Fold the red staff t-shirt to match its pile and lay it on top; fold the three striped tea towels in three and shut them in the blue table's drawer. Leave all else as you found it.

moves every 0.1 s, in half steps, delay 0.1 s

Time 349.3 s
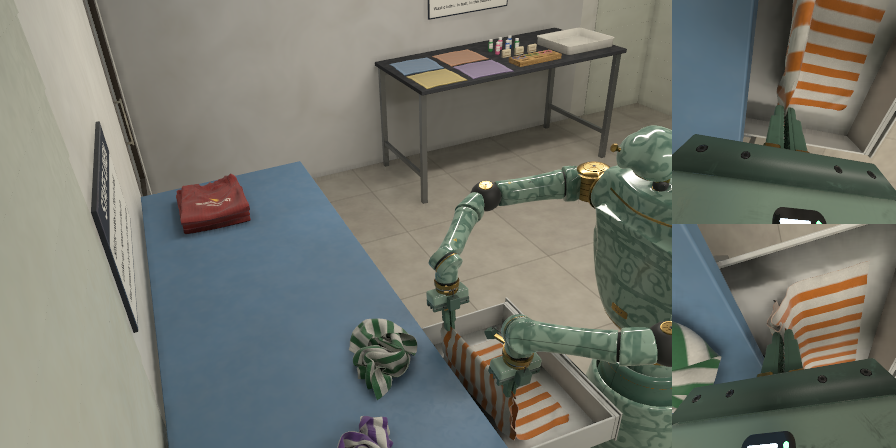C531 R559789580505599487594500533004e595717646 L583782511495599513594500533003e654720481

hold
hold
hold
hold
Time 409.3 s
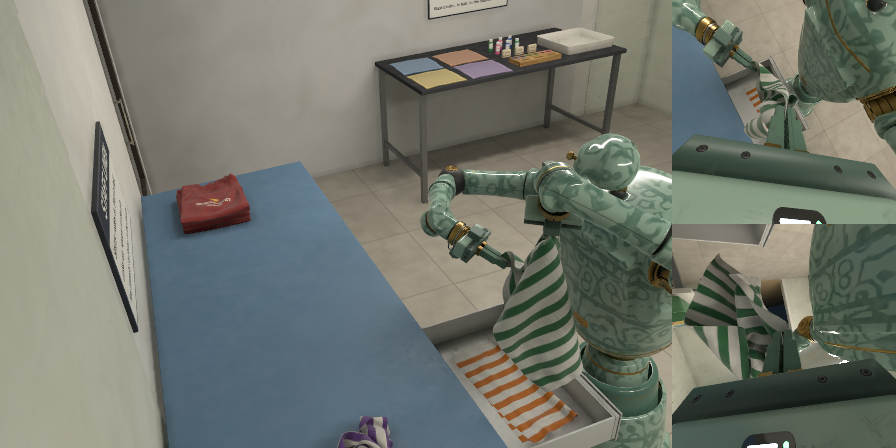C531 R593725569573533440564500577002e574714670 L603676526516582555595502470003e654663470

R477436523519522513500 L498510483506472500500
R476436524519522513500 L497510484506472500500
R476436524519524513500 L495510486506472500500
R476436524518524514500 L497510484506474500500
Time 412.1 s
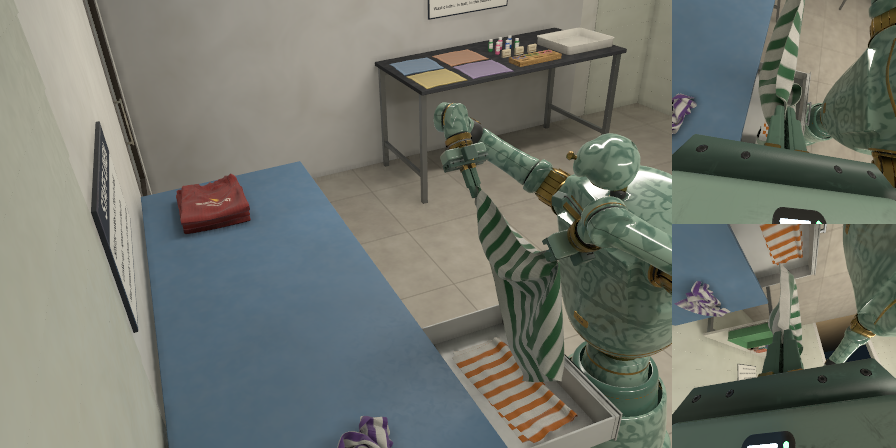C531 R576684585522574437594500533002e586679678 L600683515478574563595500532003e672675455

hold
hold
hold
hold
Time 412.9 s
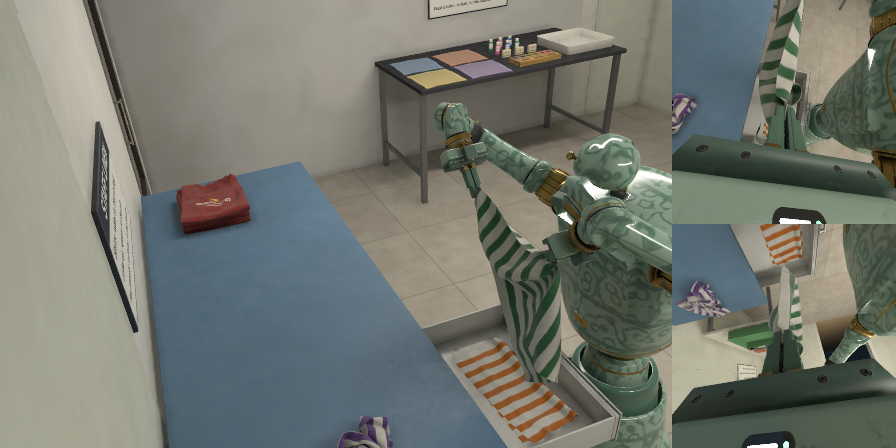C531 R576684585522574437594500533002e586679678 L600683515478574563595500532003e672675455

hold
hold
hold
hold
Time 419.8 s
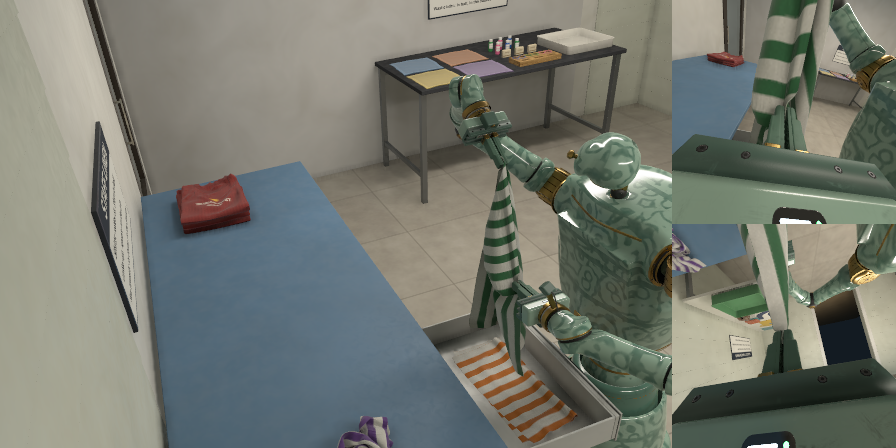C531 R586653564527558423595500533002e585666661 L592725546467506594594500533003e665716447

hold
L500498500497502500500
L501494502
L501492502496502498500
L501492502496502498510
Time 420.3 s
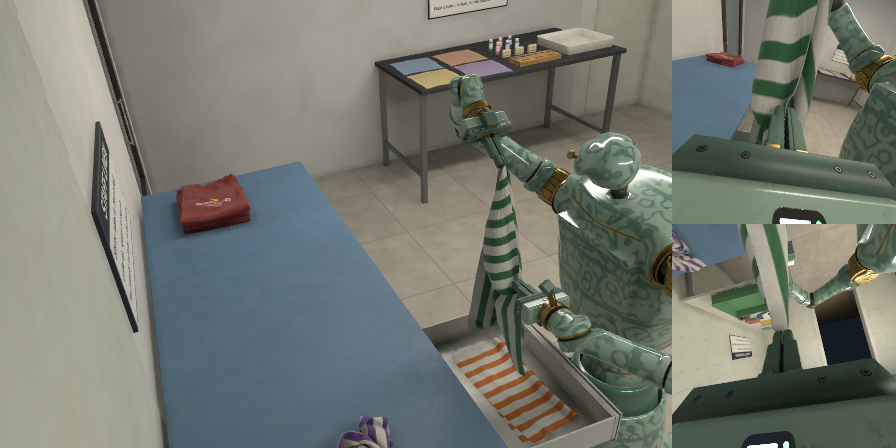C531 R586653564527558423595500533002e585666661 L592724546467507594594500533003e665715447

R501496502 L501494502497502500507
hold
L500498500498500501496
hold
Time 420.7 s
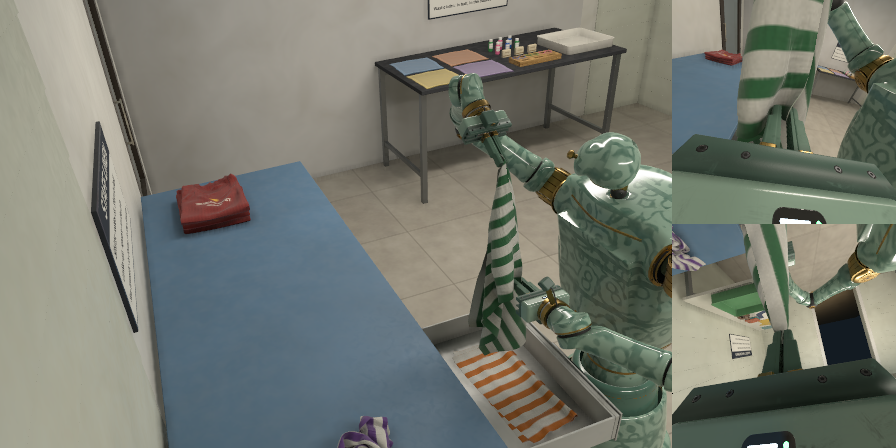C531 R586652565527557423595500533002e585666661 L592723546468508594595500532007e664714447

hold
L501500502500500500510
hold
hold
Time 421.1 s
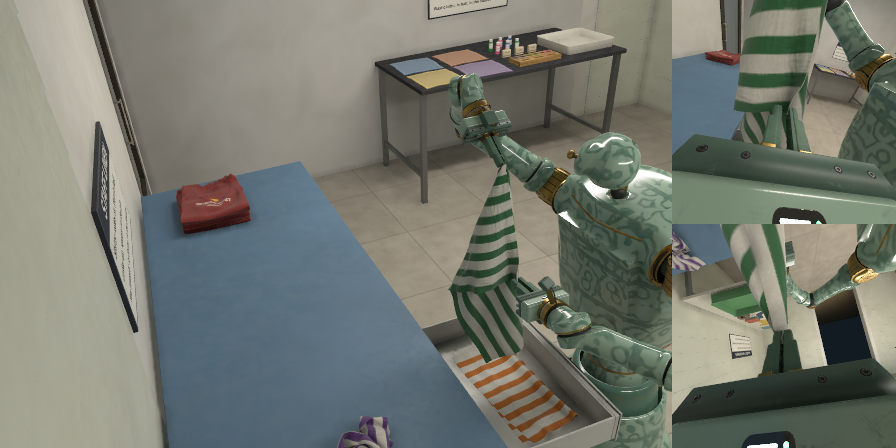C531 R586652565527557423595500533002e585666661 L592723546468508594595500532017e664714447

hold
L500498500500500500509
hold
hold
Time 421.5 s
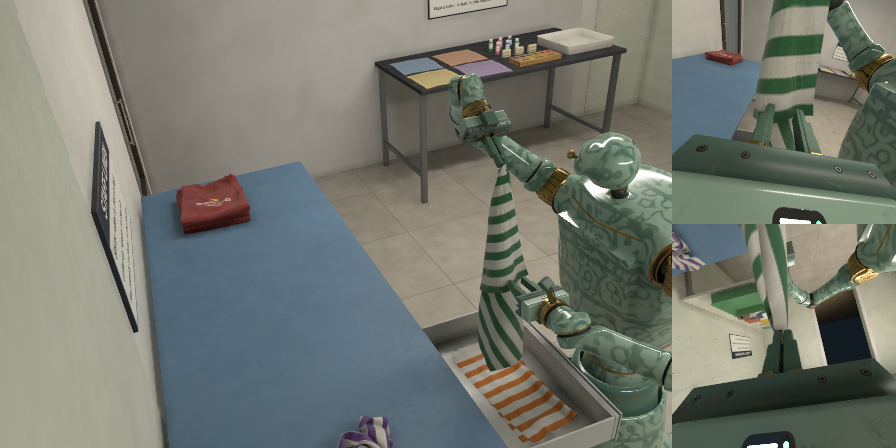C531 R586652565527557423595500533002e585666661 L592723546468508594595500532026e664714447

hold
hold
hold
hold
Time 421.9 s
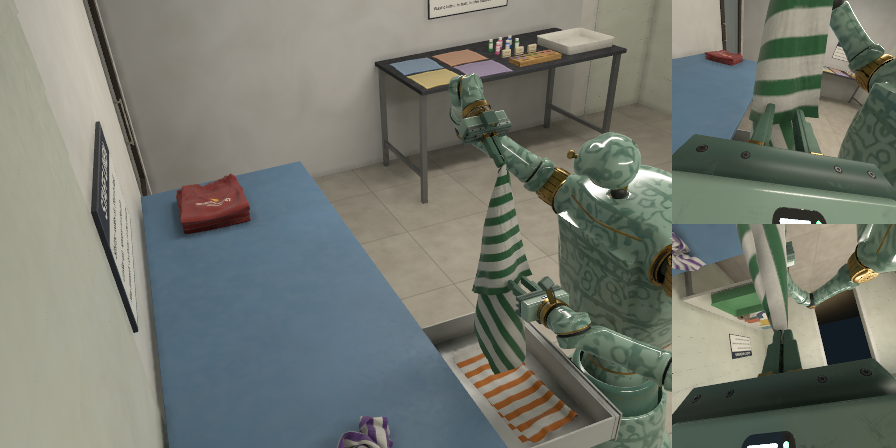C531 R586652565527557423595500533002e585666661 L592723546468508594595500532026e664714447

hold
hold
hold
hold
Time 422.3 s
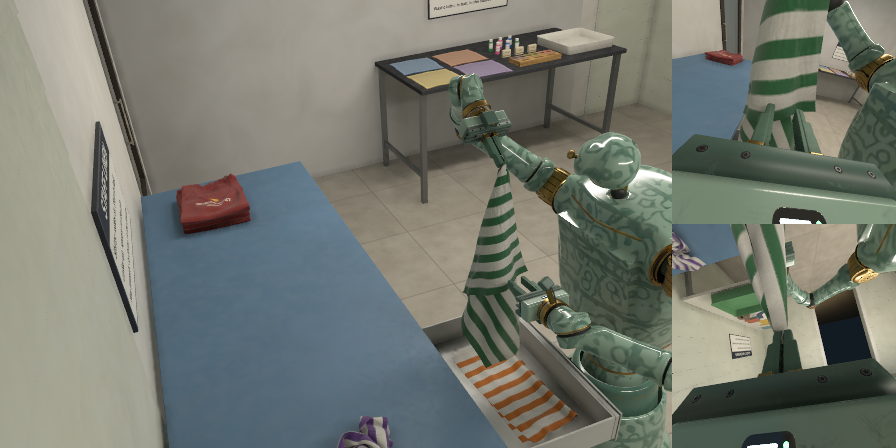C531 R586652565527557423595500533002e585666661 L592723546468508594595500532026e664714447

hold
hold
hold
hold
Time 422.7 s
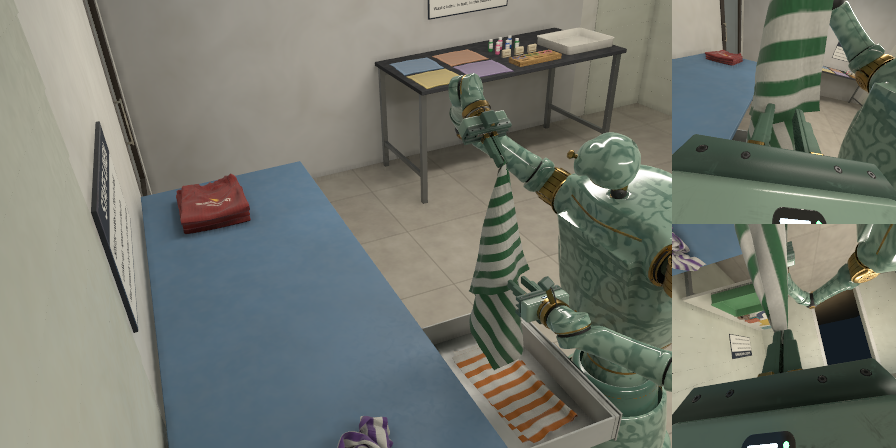C531 R586652565527557423595500533002e585666661 L592723546468508594595500532026e664714447

hold
hold
hold
hold
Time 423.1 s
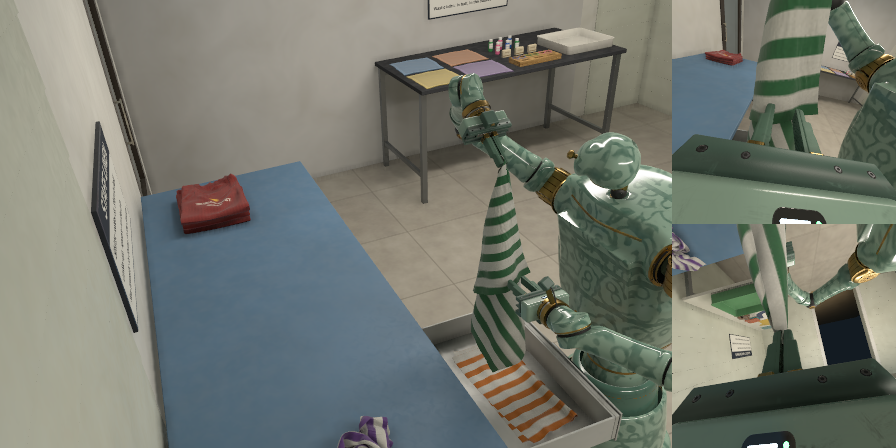C531 R586652565527557423595500533002e585666661 L592723546468508594595500532026e664714447

hold
hold
hold
hold
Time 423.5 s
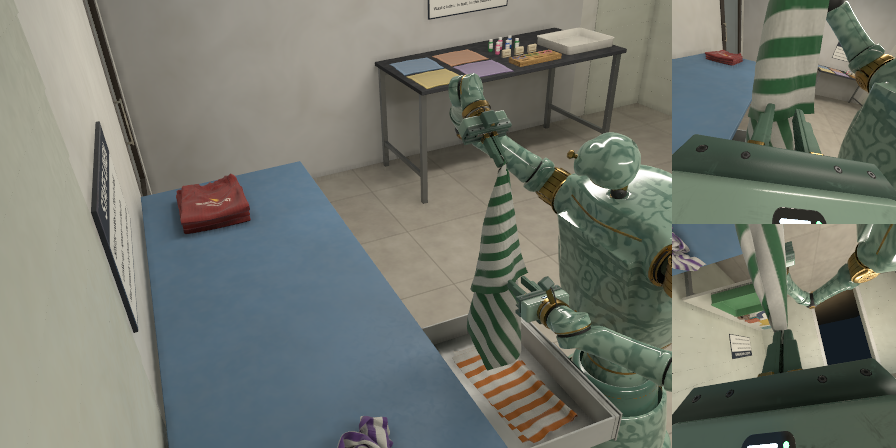C531 R586652565527557423595500533002e585666661 L592723546468508594595500532026e664714447

hold
hold
hold
hold
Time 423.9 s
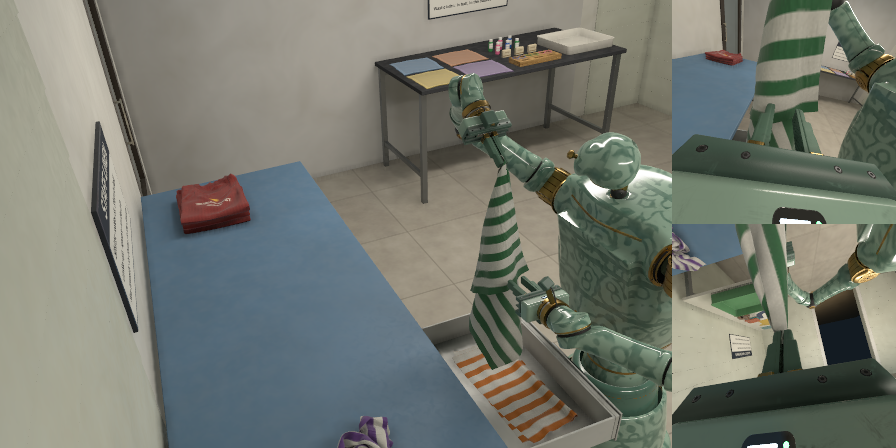C531 R586652565527557423595500533002e585666661 L592723546468508594595500532026e664714447

hold
hold
hold
hold
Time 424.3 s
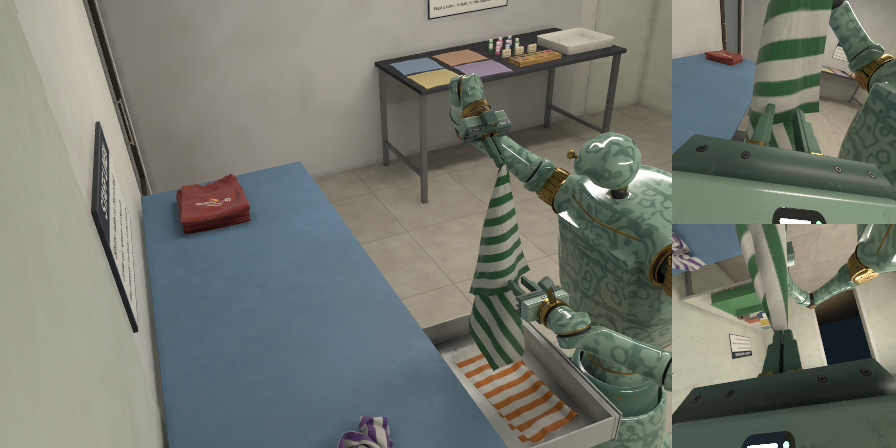C531 R586652565527557423595500533002e585666661 L592723546468508594595500532026e664714447

hold
hold
hold
hold
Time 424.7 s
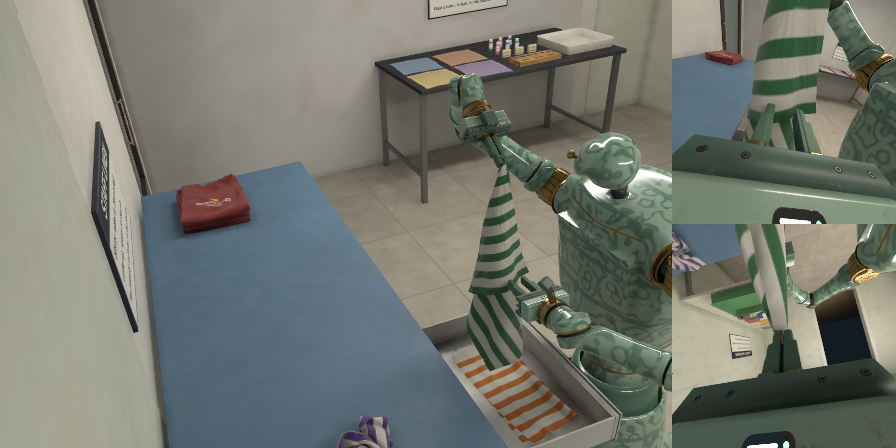C531 R586652565527557423595500533002e585666661 L592723546468508594595500532026e664714447

hold
hold
hold
hold
